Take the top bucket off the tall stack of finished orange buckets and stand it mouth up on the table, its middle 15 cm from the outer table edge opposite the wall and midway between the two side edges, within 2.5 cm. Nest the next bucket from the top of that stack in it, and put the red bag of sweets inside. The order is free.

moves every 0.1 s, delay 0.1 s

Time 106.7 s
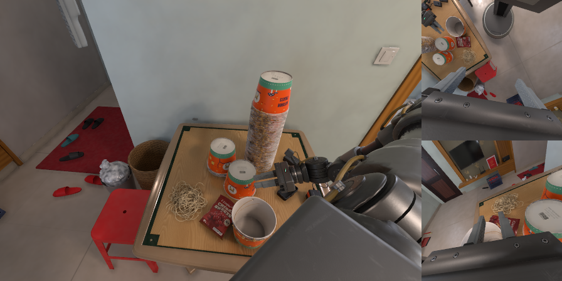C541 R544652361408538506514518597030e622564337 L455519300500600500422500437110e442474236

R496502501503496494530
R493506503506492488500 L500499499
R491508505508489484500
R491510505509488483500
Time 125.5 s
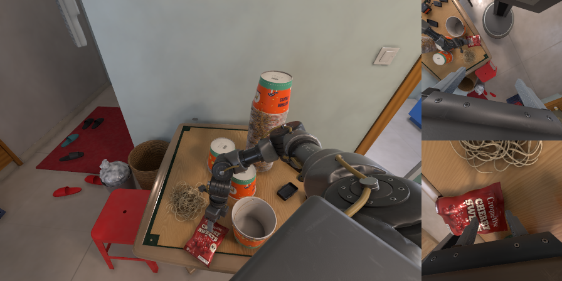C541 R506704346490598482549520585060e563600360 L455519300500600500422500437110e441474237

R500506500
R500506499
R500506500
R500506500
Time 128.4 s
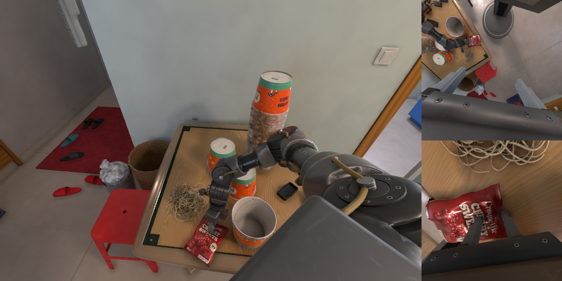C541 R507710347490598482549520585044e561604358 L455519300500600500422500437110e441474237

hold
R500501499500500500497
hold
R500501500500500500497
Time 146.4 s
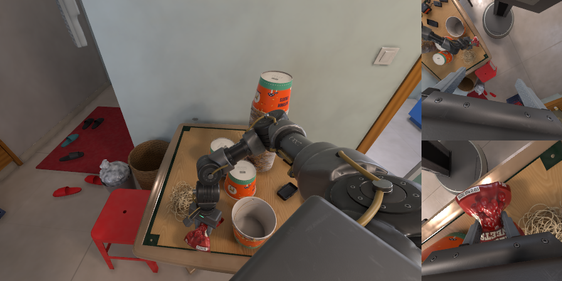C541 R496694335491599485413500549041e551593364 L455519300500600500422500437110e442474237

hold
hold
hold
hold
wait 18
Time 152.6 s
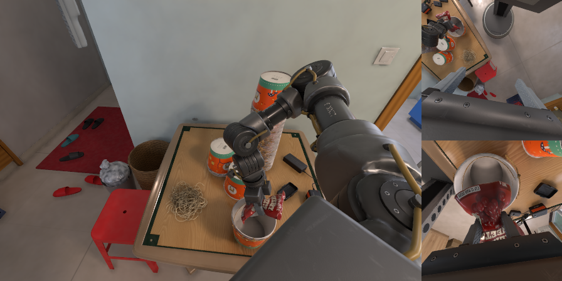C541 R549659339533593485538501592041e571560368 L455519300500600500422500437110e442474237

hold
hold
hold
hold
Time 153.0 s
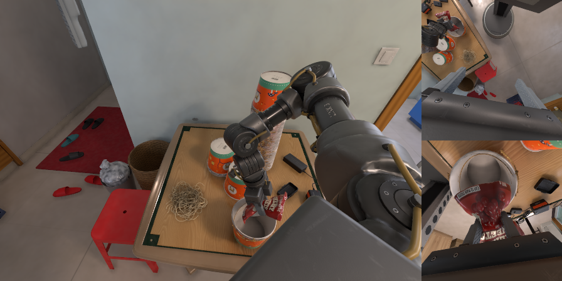C541 R550660340534593484542500591041e571560368 L455519300500600500422500437110e442474237

hold
hold
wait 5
R501507500
R501516500
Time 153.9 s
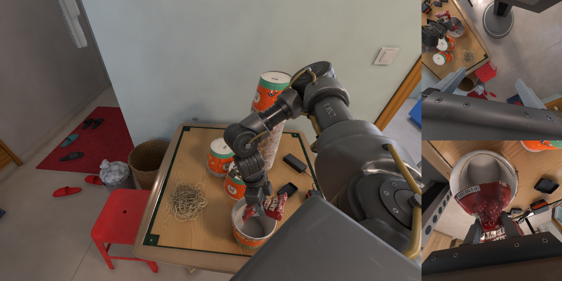C541 R550660340534593484541500591041e571560368 L455519300500600500422500437110e442474237

R500527500
R498532501
R498534501e489518501
R498533501e490519500
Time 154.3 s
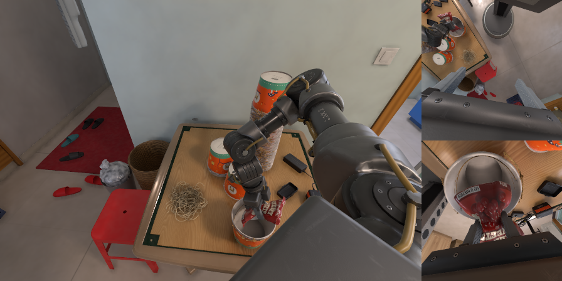C541 R550669340535592484542500591041e569566368 L455519300500600500422500437110e442474237

R497530501e494523498
R497527500e499526496
R497524501e498520497
R498521501
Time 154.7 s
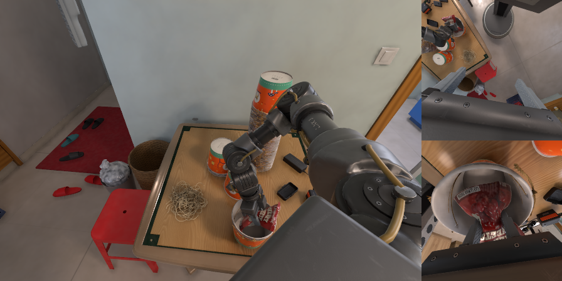C541 R549681340535592484541500591041e565575368 L455519300500600500422500437110e442474237

R498518501
R498515500
R498511500
R499508500
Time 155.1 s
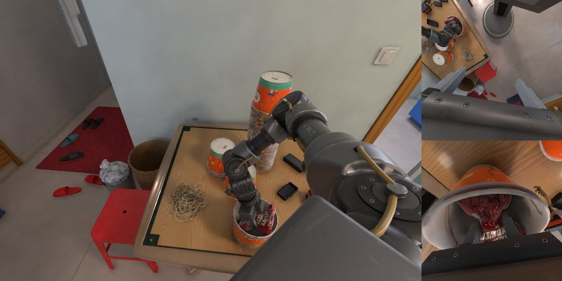C541 R548688340535592484541500591041e563581367 L455519300500600500422500437110e441474236

R500504500
hold
hold
R499499500
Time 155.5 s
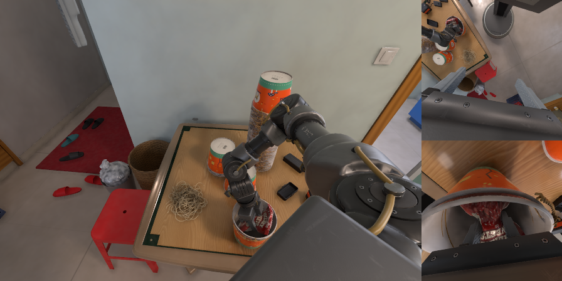C541 R548691341535593484541500591041e562582367 L455519300500600500422500437110e441474237

hold
hold
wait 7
R498500501
R495500501
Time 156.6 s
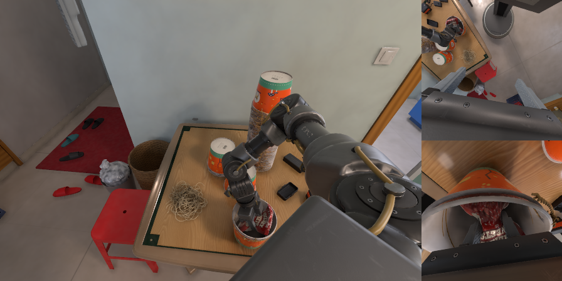C541 R548691341534593484541500591041e562582367 L455519300500600500422500437110e441474237

R492500502
R491500503
R490500504
R489499505
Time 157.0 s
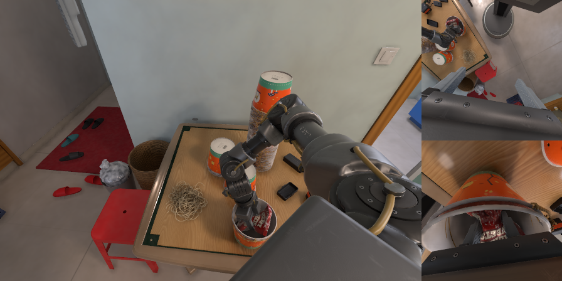C541 R545691341535593484541500591041e560582367 L455519300500600500422500437110e441474237

R488499504
R488499504
R489499504
R490499504
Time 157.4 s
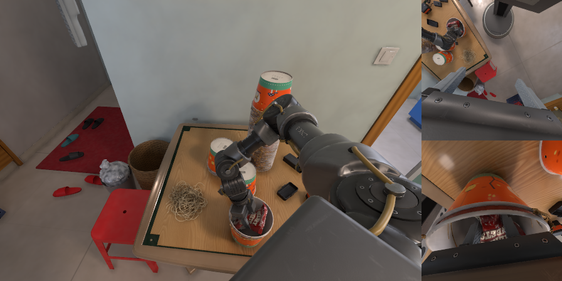C541 R541691343535593484541500591041e557583367 L455519300500600500422500437110e441474237

R492499503
R494500502
R496500502
hold
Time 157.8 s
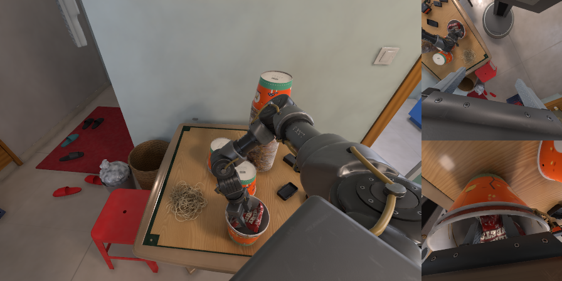C541 R538691344535593484541500591041e554583367 L455519300500600500422500437110e441474237

hold
hold
R500499499
hold
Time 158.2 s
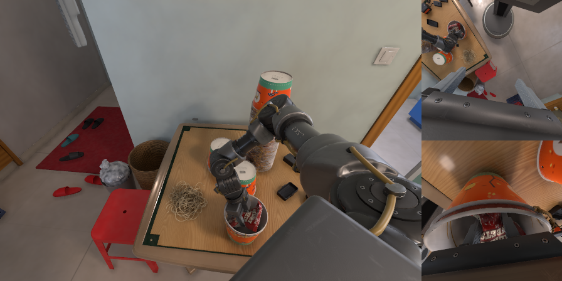C541 R538691345534593484541500591041e554583367 L455519300500600500422500437110e441474237

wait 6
R499501500502500504500
R499502500503500508500
R500504499505501511500
R500506499506501513500
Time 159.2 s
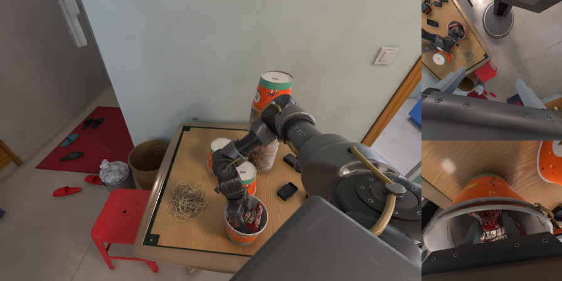C541 R538692345530594486541500591041e557582367 L455519300500600500422500437110e442474236

R501506499506500513500
R501506500505500512500
R500504500504500509500
R500503500503500506500
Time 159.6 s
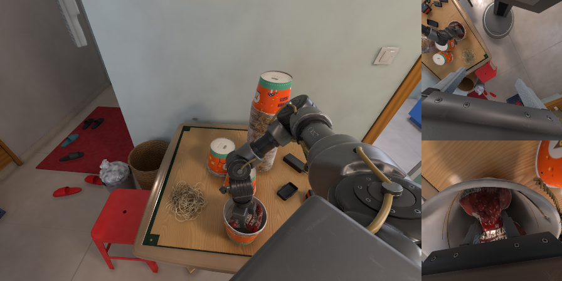C541 R538694344515599493542500591041e568582365 L455519300500600500422500437110e441474237

hold
R500501499
hold
hold
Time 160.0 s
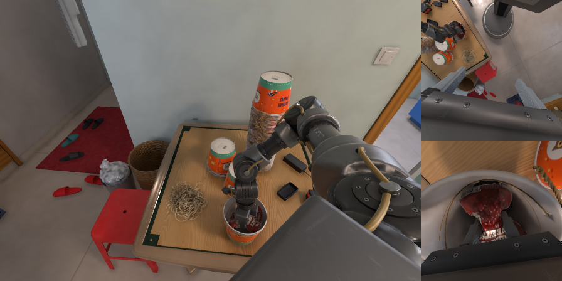C541 R538695344510599496542500591041e572583364 L455519300500600500422500437110e441474237

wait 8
R500499500500500500539
hold
hold
hold
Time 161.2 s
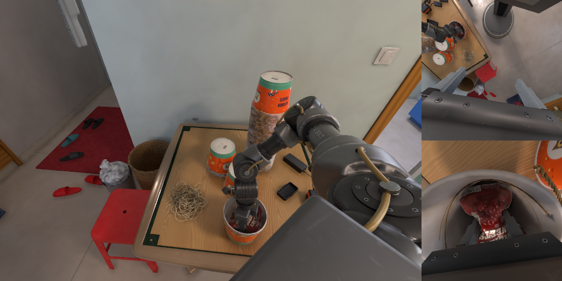C541 R538695345510599496542500591056e572583364 L455519300500600500422500437110e441474237

hold
hold
hold
hold
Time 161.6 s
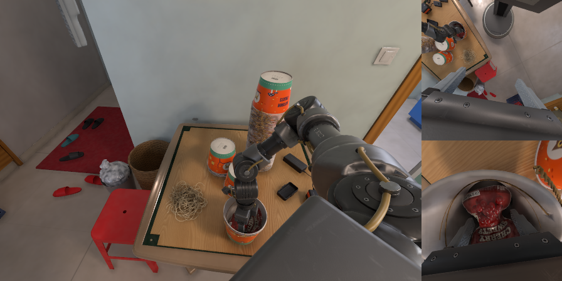C541 R538695345510599496542500591080e572583364 L455519300500600500422500437110e441474237

hold
R500496500
R500491500
R499482500500500501500
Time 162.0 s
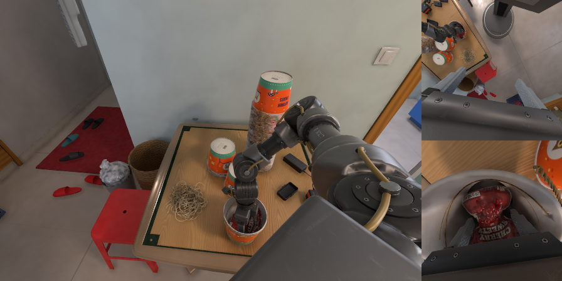C541 R538695344510599496542500591080e573583364 L455519300500600500422500437110e441474237

R499474500e508483502
R498466501501500503500e512476502
R497461501502500504500e515473501
R497459502502500504500e521475499
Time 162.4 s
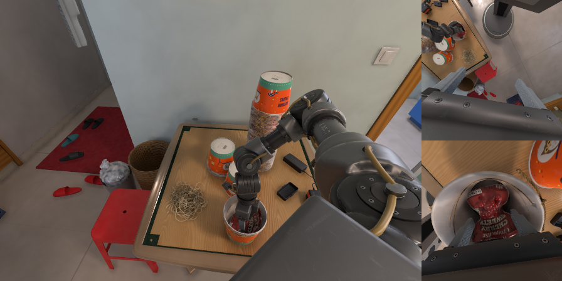C541 R537686345508600496542500591080e576577365 L455519300500600500422500437110e441474237

R496461503502500505500e520478496
R496469503502500504500
R497476502502500503500
R498487501501500502500
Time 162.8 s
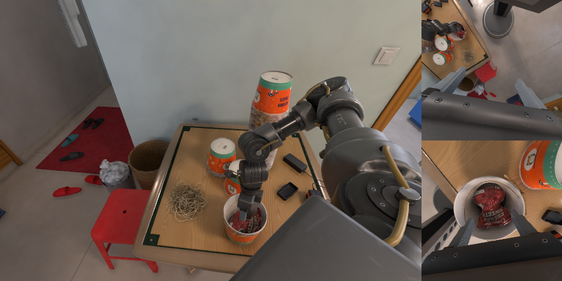C541 R536671346501600499542500591080e583568364 L455519300500600500422500437110e441474237

hold
hold
R500500500
hold
R500500502500500500490
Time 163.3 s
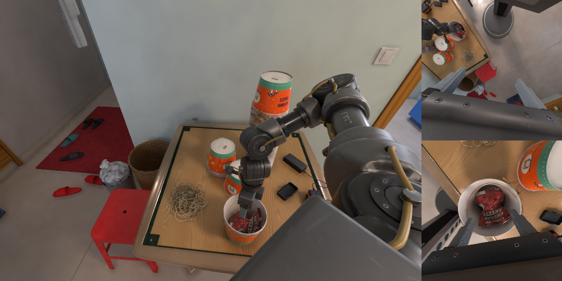C541 R536668346500600500542500591080e585566363 L455519300500600500422500437110e442474237

R501500508
R502500519
R504500532
R505500544
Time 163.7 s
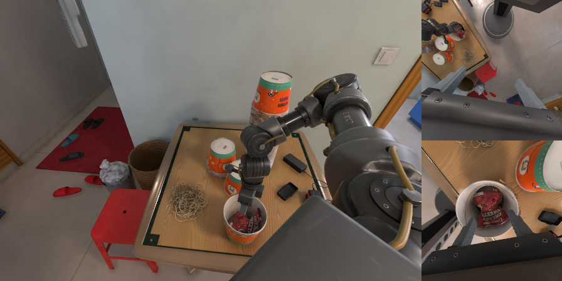C541 R536668348500600500542500591070e586566363 L455519300500600500422500437110e442474237

R506501554
R506502560
R507504563
R507505561
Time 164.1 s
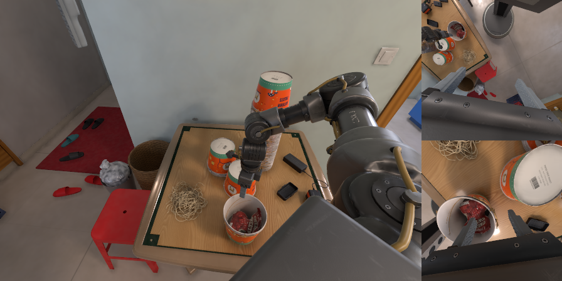C541 R538668365500600500542500591070e588564362 L455519300500600500422500437110e441474237

R506507558e482500507
R505510551
R504513543
R503516530
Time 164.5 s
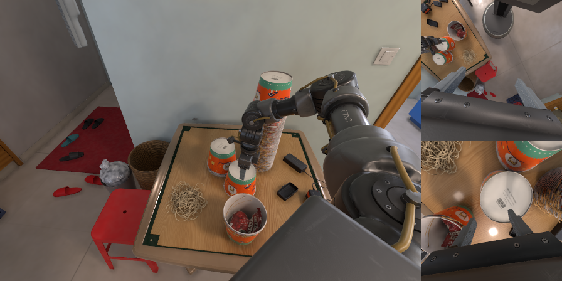C541 R541670388500600499542501591070e582565364 L455519300500600500422500437110e442474237

R503517520
R502514512
hold
R500502501
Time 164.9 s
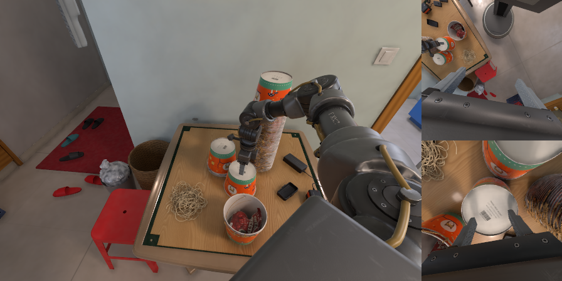C541 R542677400500600500542500591070e576569366 L455519300500600500422500437110e442474236

hold
hold
hold
R500500500
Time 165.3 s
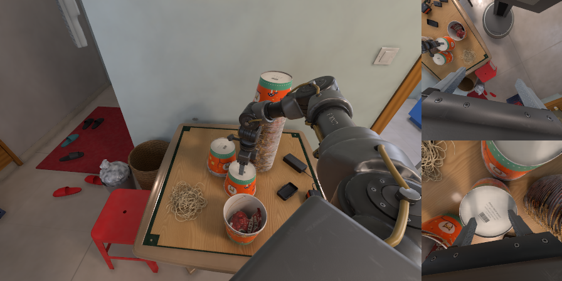C541 R542677400500600500542500591070e576569366 L455519300500600500422500437110e442474237

R500501500
R499501499
R498502497
R496501495
R495501493
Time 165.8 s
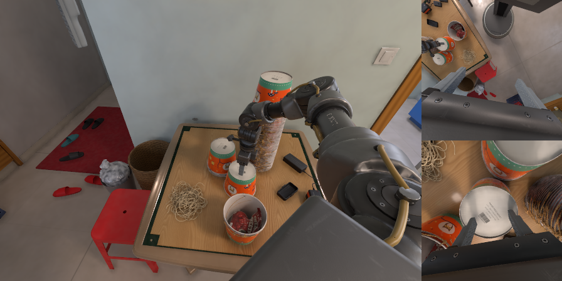C541 R542678400500600500542500591070e576569366 L455519300500600500422500437110e442474237

R493501491
R492502489
R490502488
R490501488
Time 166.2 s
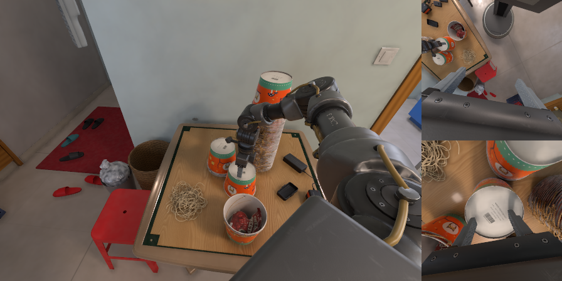C541 R539678397500600500542500591070e576569366 L455519300500600500422500437110e442474237

R491501489
R492502490
R493501491
R493501492
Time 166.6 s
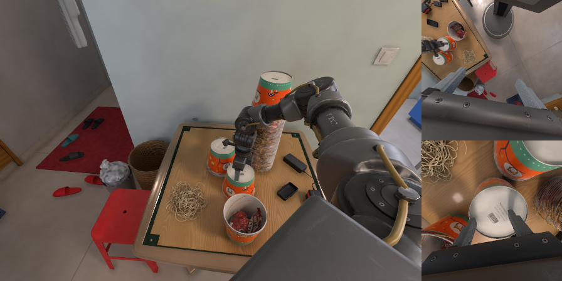C541 R536678393500600500542500591070e576570366 L455519300500600500422500437110e442474237

hold
R498501498
hold
hold
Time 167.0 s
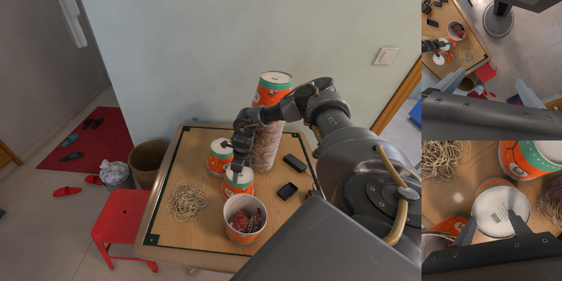C541 R534679391500600500542500591070e575570367 L455519300500600500422500437110e442474237

hold
R499501499
R498500498
R497500496
R495501493
R493501491
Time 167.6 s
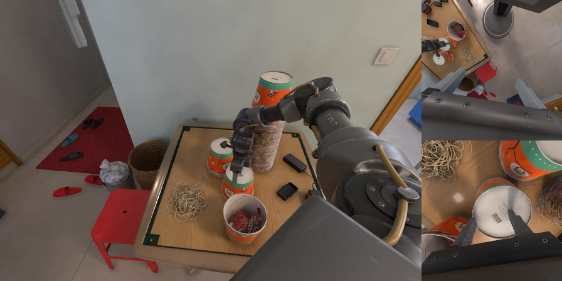C541 R534678390500600500542500591070e575570367 L455519300500600500422500437110e442474237

R492501490
R493501491
R495501493
R497501495
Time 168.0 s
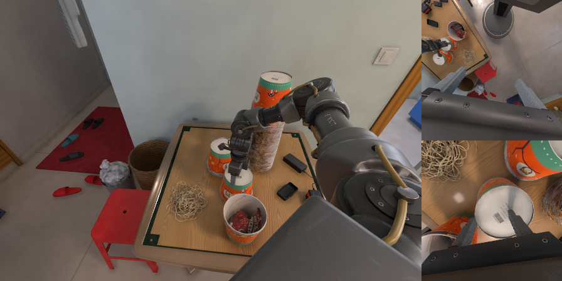C541 R531679387500600500542500591070e574570367 L455519300500600500422500437110e442474237

hold
hold
hold
R500496500
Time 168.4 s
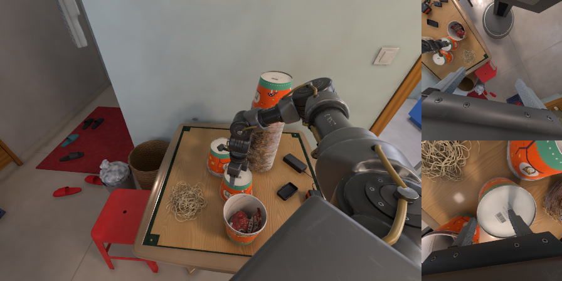C541 R531679385500600501542500591070e574570367 L455519300500600500422500437110e442474237

R500490500
R499480500
R497471499
R493462494
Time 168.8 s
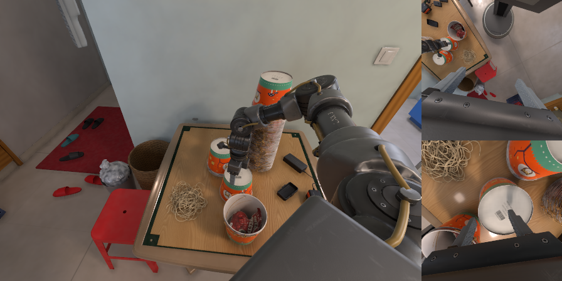C541 R530674385500600500542500591070e576568366 L455519300500600500422500437110e442474236

R487456489
R479456483
R473459478
R467467474
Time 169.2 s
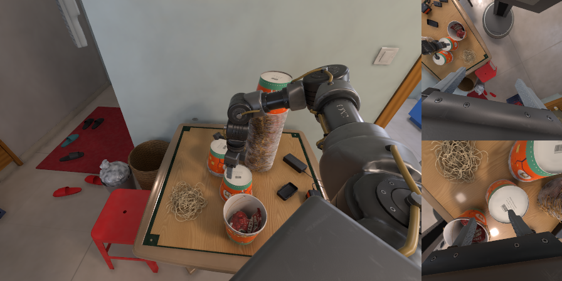C541 R525658381499600501542500591070e577561367 L455519300500600500422500437110e441474237

R464475472e472487506
R466484472e470490506
R471490476e472492505
R479494482
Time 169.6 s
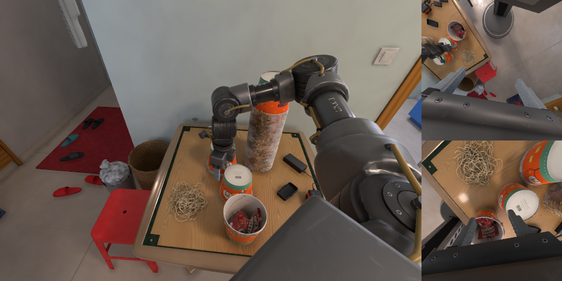C541 R512649370500600500542500591070e569556369 L455519300500600500422500437110e442474237

R486497489
R494499494
hold
R500500499
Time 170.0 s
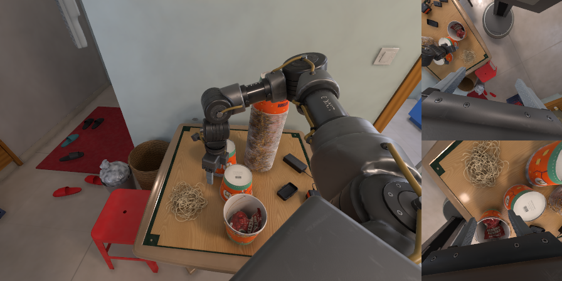C541 R507648366500600500542500591070e562555370 L455519300500600500422500437110e442474237

hold
hold
hold
hold
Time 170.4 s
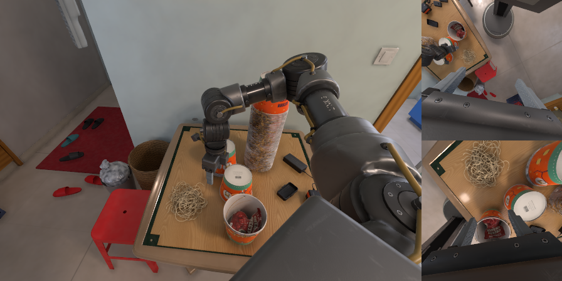C541 R507648366500600500542500591070e562555370 L455519300500600500422500437110e442474237

hold
hold
hold
hold
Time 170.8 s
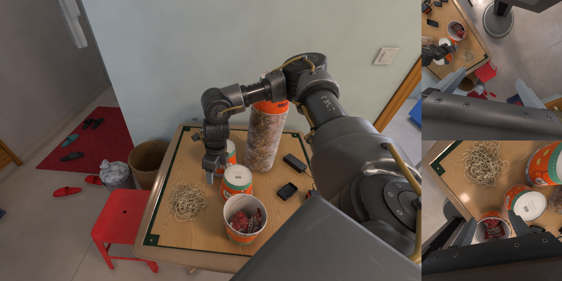C541 R507648366500600500542500591070e562555370 L455519300500600500422500437110e442474237

done
